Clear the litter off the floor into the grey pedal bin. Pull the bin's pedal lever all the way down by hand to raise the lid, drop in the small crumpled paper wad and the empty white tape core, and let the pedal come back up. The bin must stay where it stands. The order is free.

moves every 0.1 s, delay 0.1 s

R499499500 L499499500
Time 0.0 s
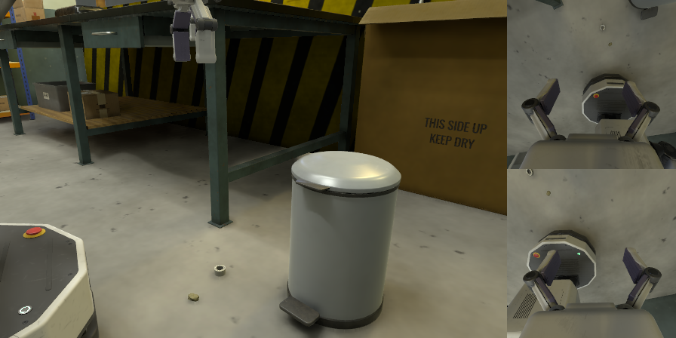C518 R479499392500600500547500412096e414418357 L457489512500600500547500412096e386433477

R499502500 L499502500
R499509500e502510501 L499509500e502511501
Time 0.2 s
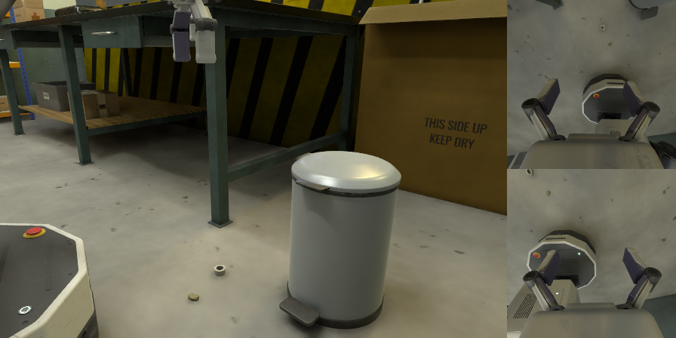C518 R479499392500600500547500412096e414418357 L457489512500600500547500412096e386433477

R500518500e502519501 L499518500e502520501
R500525500e502525501 L500525500e502526501
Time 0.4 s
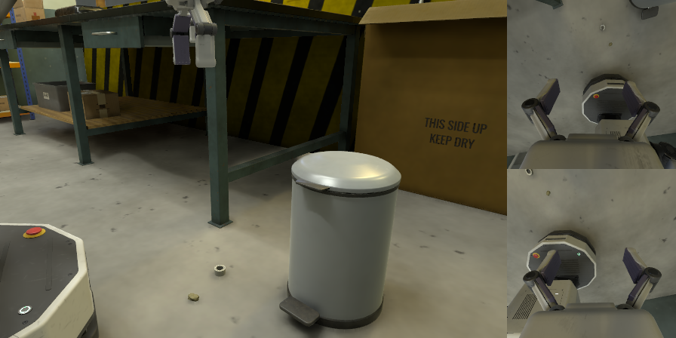C518 R479502392500600500547500412096e414419357 L457492512500600500547500412096e386434477

R500527499e503524501 L500527500e502525501
R499525499e503523501 L499525499e502524500
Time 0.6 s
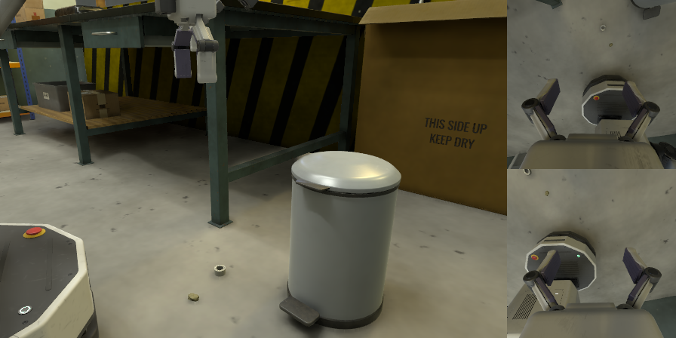C518 R479507392500600500547500412096e414424357 L457497512500600500547500412096e386439477

R499522500e502523501 L499522499e501523500
R499517500e500522501 L499517499e501523501
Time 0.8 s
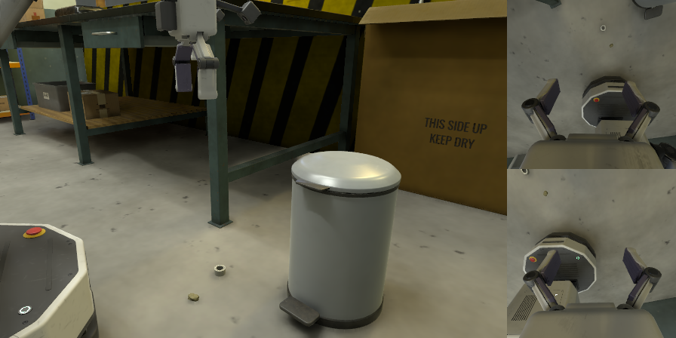C518 R479514392500600500547500412096e414430357 L457503512500600500547500412096e386446477

R499510500e499518500 L499511500e501520501
hold
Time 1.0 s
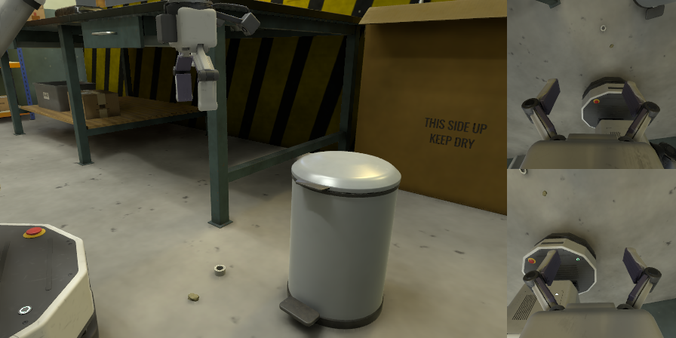C518 R479516392500600500547500412096e414432357 L457506512500600500547500412096e386448477

hold
hold
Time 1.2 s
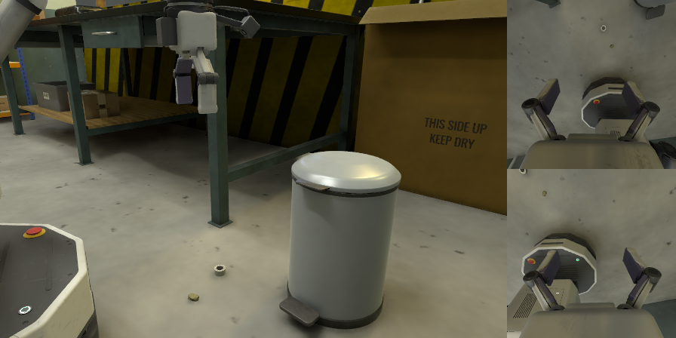C518 R479516392500600500547500412096e413435357 L457506512500600500547500412096e386450477

hold
hold
R507514505499502498460 L503515498500501500466
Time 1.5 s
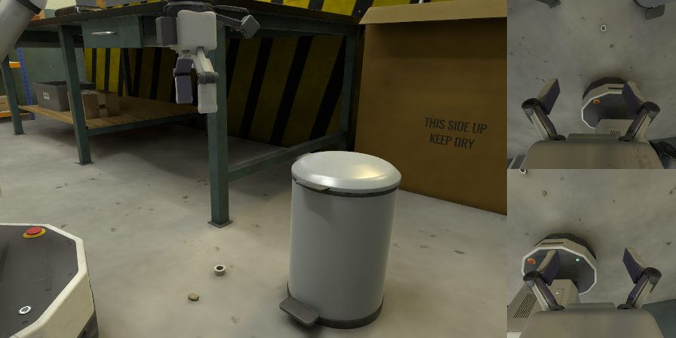C518 R479516392500600500547500412096e414435357 L457506512500600500547500412096e386450477

R515530511498504496460 L506531497500502500500
R522543517497505494460 L509547496500503501500
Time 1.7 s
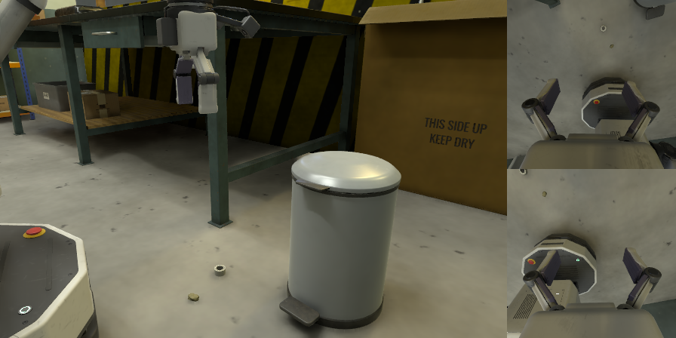C518 R480517392501600500546500411096e414435358 L458508511500600500546500411093e387451477

R523547519497506493460 L509551495500504500500
R524550520497506493460 L509555494500504500500
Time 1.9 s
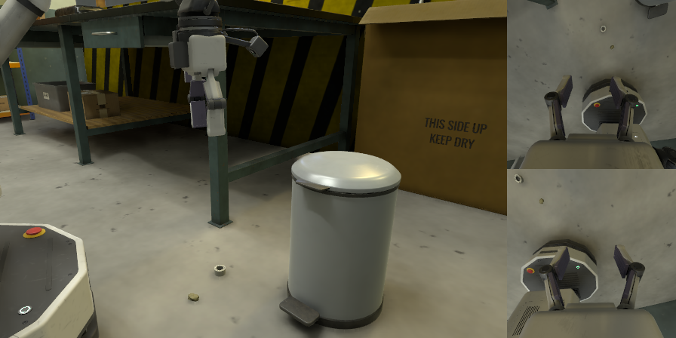C518 R484526396504600498543496410059e419437364 L460517511499600500545500411062e389453477

R525552521497506493460 L508556495500504500500
R525551521497506493467 L508556495499503500500
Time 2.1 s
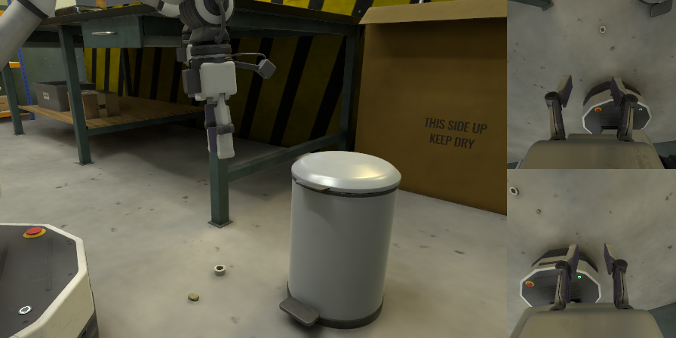C518 R489536400508600495539492408033e424441372 L462528510499600500542500409062e393455477

R524551520498506493500 L508555494499503500500
R524551520498505493500 L508555494500503499500
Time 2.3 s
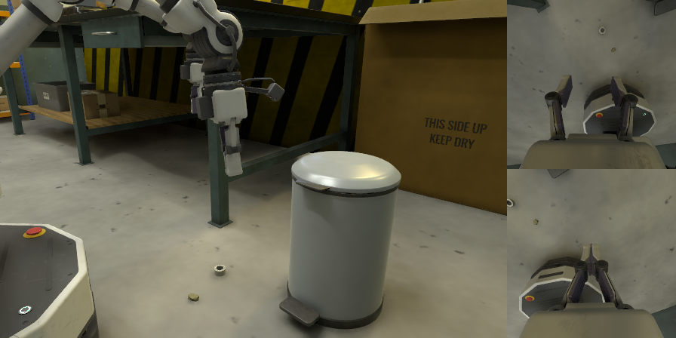C518 R495549405513599491534487407000e433449383 L464542508498600499540500408062e399461478

R524552520498505492500 L507555494501503499500
R523551520499505492500 L507555495500503499500
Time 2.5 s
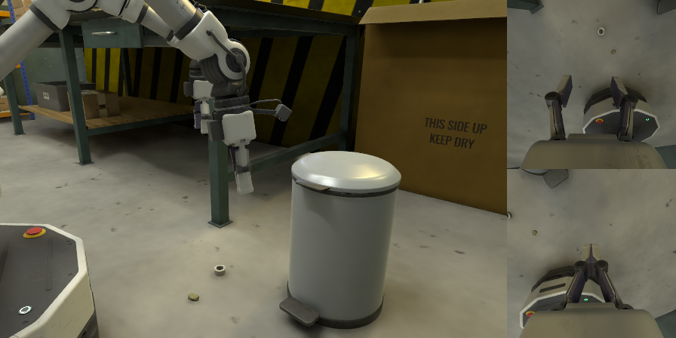C518 R499557408516598490531485406000e436453386 L465551507498600499538500407062e401463478

R523552520500504492500 L507556494500504499500
R523552521500503492500 L508556494500504499500
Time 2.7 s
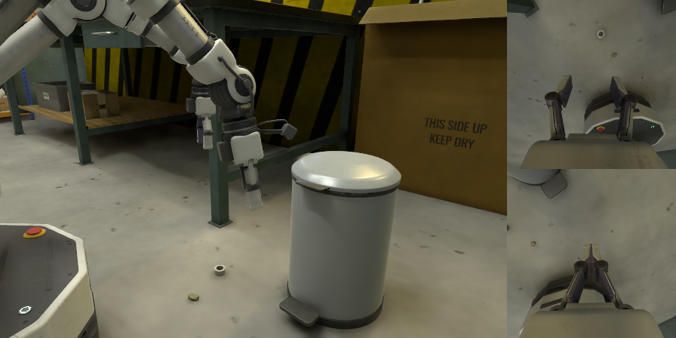C518 R503567412520597488527482405000e441460393 L466562507499600500536500407062e405468478

R523552521501503491500 L507555493500504499500
R523552522502503491500 L507555493500503499500
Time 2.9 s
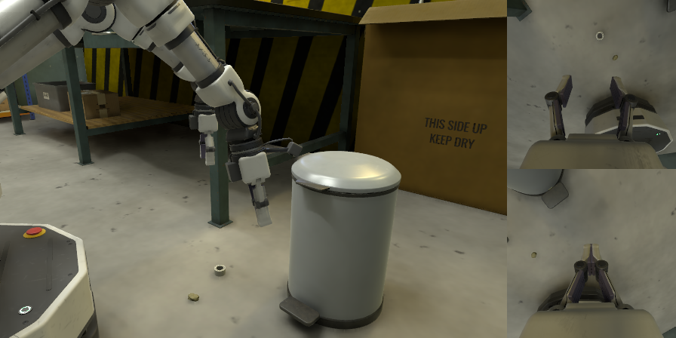C518 R508577416524596487524481405000e446468397 L468573505499600500533500406062e409474479

R523552522504502491500 L506556493501504498500
R523551523505502491500 L506556493501505497500
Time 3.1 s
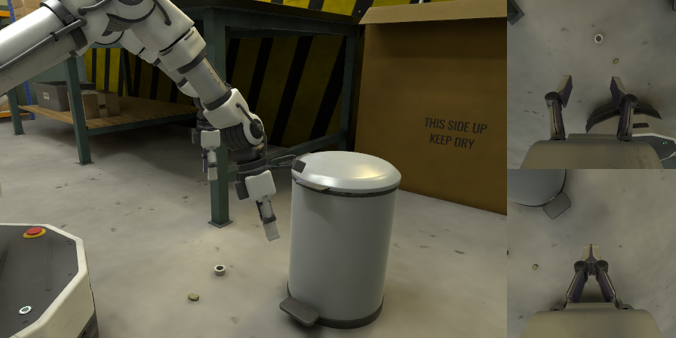C518 R513588420529595487520480404000e451477402 L470584504499600499531500405062e413481480

R522551523506502491500 L506555493501505497500
R520552523507501491500 L506555493500505497500
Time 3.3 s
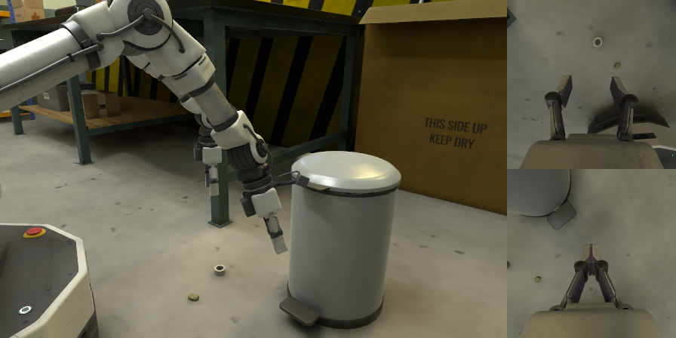C518 R519601426535593490517483403000e457492405 L471599502501600500527500404062e418492480

R519552524508500492500 L505555493501505497500
R518553524509500493500 L505556493501506496500
